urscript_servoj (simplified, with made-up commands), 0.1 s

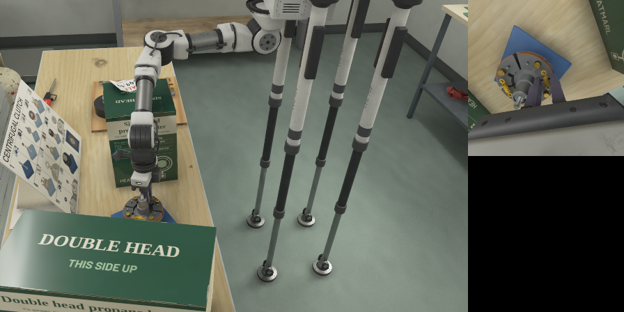R joints -8 90 -105 80 -87 75 103, 639 433 89, 0 0 -100, -25 -97 0, 16. Torso joints 677. Base. Camera 556 1378 1035, -14 -76 -64, -99 13 6
servoj([-0.1430, 1.5783, -1.8289, 1.3993, -1.5179, 1.3141, 1.7913])
rq_move(218)
set_torso([0.677])
set_base([0.000, 0.000, 0.0000])

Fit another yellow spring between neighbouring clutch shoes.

servoj([-0.1420, 1.5819, -1.8264, 1.4013, -1.5154, 1.3171, 1.7917])
set_base([0.000, 0.000, 0.0001])
